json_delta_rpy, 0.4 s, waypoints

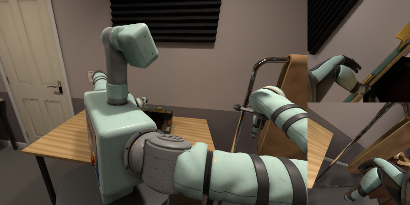R 524 -188 378, 9 2 -100, 96 26 9, 70, tips 13 -2 105, 18 80 105, 4 81 105. L 361 516 262, 40 48 -78, -50 -60 -63, 45, tips 13 -10 105, 18 -68 105, 3 -68 106. Base. Camera -102 -437 703, 46 81 -37, 87 -49 1

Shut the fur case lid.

{"right": {"position": {"x": -0.1, "y": 0.1, "z": 0.1}, "middle": {"middle_x": 0.0, "middle_y": 0.2, "middle_z": 0.0}}, "left": {"position": {"x": -21.8, "y": -25.6, "z": -78.5}, "rotation": {"roll": 1.5, "pitch": -1.8, "yaw": 0.0}, "grip": 0.53, "thumb": {"thumb_x": -1.0, "thumb_y": -3.0, "thumb_z": 0.0}, "index": {"index_x": 0.0, "index_y": 0.8, "index_z": 0.0}}, "base": {"forward": 0.0, "left": -0.1, "turn_left": 0.0}}
